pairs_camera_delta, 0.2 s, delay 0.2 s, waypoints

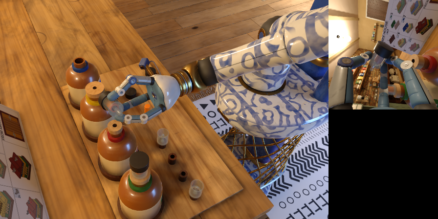R -100 2 627, -84 39 -37, 13 81 57, 25, tips 0 -36 148, 10 8 148, -10 8 147. Base. Camera 744, 5 -64 -76

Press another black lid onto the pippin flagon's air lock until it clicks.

position x=-1 y=+0 z=+1 rotation rx=+47.0 ry=-21.4 rz=+21.0 grip=-15 thumb thumb_x=+0 thumb_y=+12 thumb_z=-3 index index_x=-1 index_y=-7 index_z=-2 middle middle_x=+2 middle_y=-7 middle_z=-2
